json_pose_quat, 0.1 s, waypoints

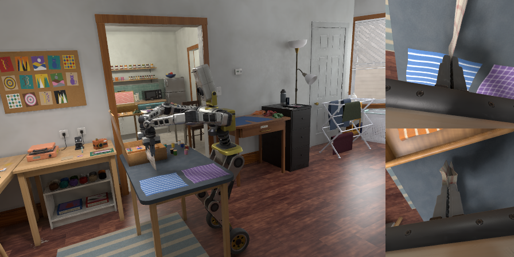R 558 -50 940, 0 0 -100, -100 -2 0, 2. L 553 129 939, -1 0 -100, -100 -2 1, 2. Base. Camera 817 1611 1416, -35 -91 -21, -93 37 -7
{"right": {"position": [0.558, -0.050, 0.940], "rotation": [0.000, -0.714, 0.700, 0.003], "gripper": 0.002}, "left": {"position": [0.553, 0.129, 0.939], "rotation": [0.001, 0.715, -0.699, -0.002], "gripper": 0.002}, "base": [0.000, 0.000, 0.000]}

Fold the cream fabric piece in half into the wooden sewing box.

{"right": {"position": [0.560, -0.061, 1.017], "rotation": [-0.005, -0.752, 0.659, 0.005], "gripper": 0.000}, "left": {"position": [0.537, 0.117, 1.017], "rotation": [0.009, 0.752, -0.658, -0.010], "gripper": 0.000}, "base": [0.001, 0.000, -0.001]}
